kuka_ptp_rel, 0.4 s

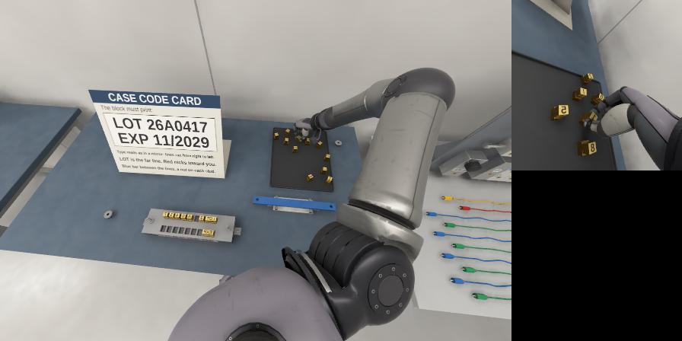R joints 125 49 -7 82 -136 21 74, 504 -407 40, 0 0 -100, 95 30 0, 2, tips 13 28 104, 13 50 105, 6 36 59, -8 34 53. Torso joints 834. Base. Head -25 59. Camera 113 -31 641, 46 -21 -86, -42 -91 0

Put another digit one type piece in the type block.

PTP_REL {A1 16.55, A2 2.88, A3 -1.47, A4 21.11, A5 5.53, A6 -21.11, A7 -1.54}
GRIP(0.0)
SET_middle({middle_x 0.0, middle_y 0.1, middle_z -2.5})
SET_ring({ring_x 0.0, ring_y 0.0, ring_z -1.9})
